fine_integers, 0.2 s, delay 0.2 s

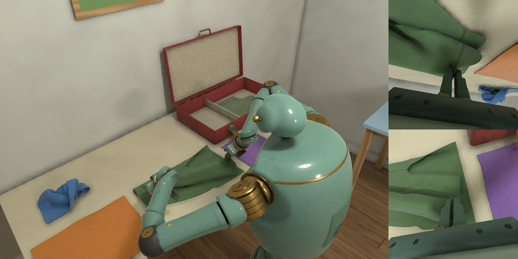R 422 -126 95, 52 -6 -85, -13 -99 0, 4. L 566 248 71, 63 -8 -77, 13 99 1, 7. Base. Camera -220 790 1037, 56 -60 -57, -75 -66 -4
42236,-12621,9495,29864,-1896,8466,421,56556,24788,7081,1580,24460,-490,671,0,0,0

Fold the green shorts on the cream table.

43413,-12841,11063,29812,-1888,8401,0,57409,24657,8064,1498,24405,-369,623,-16,2,0
